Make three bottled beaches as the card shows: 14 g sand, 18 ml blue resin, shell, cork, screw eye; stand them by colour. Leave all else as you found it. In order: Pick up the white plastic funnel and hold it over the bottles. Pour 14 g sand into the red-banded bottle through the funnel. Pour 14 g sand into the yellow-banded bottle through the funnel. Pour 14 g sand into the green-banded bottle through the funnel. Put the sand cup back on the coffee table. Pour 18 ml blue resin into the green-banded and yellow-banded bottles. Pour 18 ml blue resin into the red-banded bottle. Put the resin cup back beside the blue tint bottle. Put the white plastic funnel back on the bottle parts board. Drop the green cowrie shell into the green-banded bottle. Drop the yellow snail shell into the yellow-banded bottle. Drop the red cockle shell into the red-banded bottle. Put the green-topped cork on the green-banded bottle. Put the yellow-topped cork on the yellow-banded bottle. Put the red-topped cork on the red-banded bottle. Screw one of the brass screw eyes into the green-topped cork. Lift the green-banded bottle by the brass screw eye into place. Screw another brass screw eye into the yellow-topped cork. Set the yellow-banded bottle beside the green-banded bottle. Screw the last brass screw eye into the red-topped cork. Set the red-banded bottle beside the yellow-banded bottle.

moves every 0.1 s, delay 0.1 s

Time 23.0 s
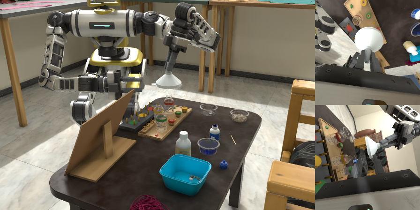C523 R482605549600500496500400500030e375617600 L506590547471595490530500405016e554575606

R515499499e508494493
R519499498e514494494
R520499499e516495496
R517500499e513495495
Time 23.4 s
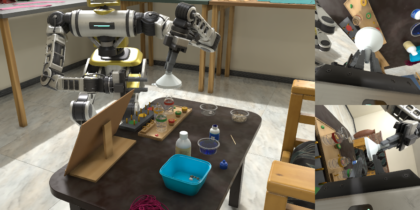C523 R488604548600499496499400500030e380615598 L506590547471595490531500405016e554575606

R513500499e508496496
R508500500e506497498
R503500500e503499500
R501500500e501500500
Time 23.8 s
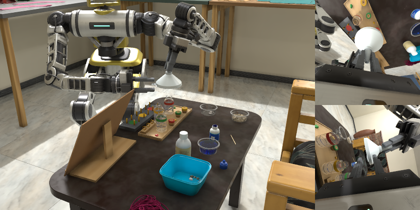C523 R494604548600499496499400500030e384613596 L506589547471595490531500405016e554575606

hold
R500500500500500500470
hold
hold
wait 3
